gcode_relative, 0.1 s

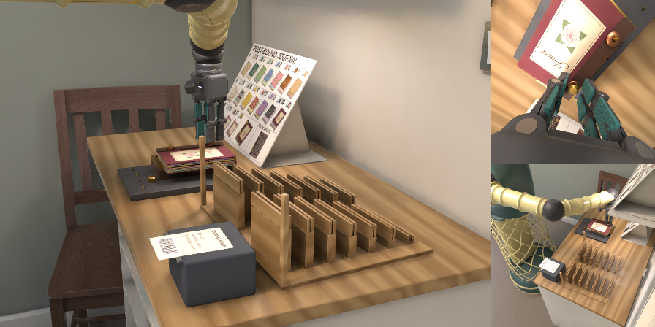R 657 348 98, 0 0 -100, -52 85 0, 28. Base. Camera 505 -993 463, 17 93 -31, 98 -18 0

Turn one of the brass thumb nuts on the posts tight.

G91 G1 X0.0 Y0.0 Z0.0 A0.0 B0.0 C6.8 S0.0
